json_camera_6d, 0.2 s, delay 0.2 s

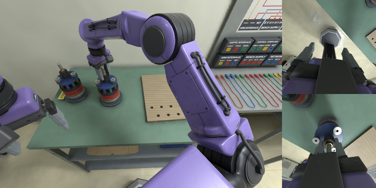R -184 -97 622, 0 66 75, 58 -61 54, 37. L -239 98 293, 0 66 75, 82 -42 37, 94. Base. Head -34 49. Camera 591, 0 -66 -75
{"right": {"position": [-0.184, -0.097, 0.622], "rotation": [-0.816, -0.434, 0.382, 0.579, -0.611, 0.541], "gripper": 0.037}, "left": {"position": [-0.239, 0.098, 0.293], "rotation": [-0.566, -0.619, 0.545, 0.825, -0.424, 0.374], "gripper": 0.094}, "base": [0.000, 0.000, 0.000], "head": [-0.600, 0.848]}

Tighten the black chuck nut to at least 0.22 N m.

{"right": {"position": [-0.186, -0.099, 0.621], "rotation": [0.134, -0.742, 0.657, 0.991, 0.102, -0.087], "gripper": 0.026}, "left": {"position": [-0.239, 0.098, 0.294], "rotation": [-0.566, -0.619, 0.545, 0.825, -0.425, 0.374], "gripper": 0.094}, "base": [0.000, 0.000, 0.000], "head": [-0.600, 0.848]}
